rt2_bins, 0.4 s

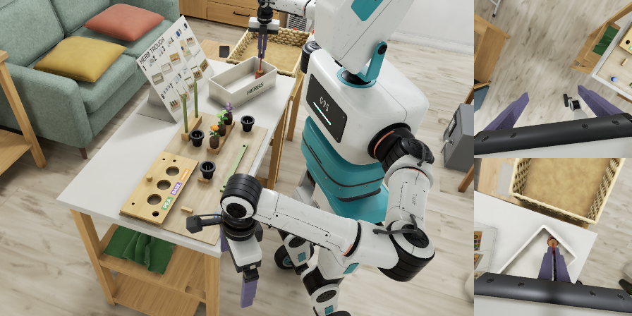R 11 -757 934, 0 0 -100, -89 47 0, 4. L 504 327 1088, 0 0 -100, 0 -100 0, 128. Base. Camera 673 738 1874, -25 -67 -70, -95 32 4

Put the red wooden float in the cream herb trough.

0 129 128 114 128 128 128 255 128 128 128 128 128 128 0 128 128 128
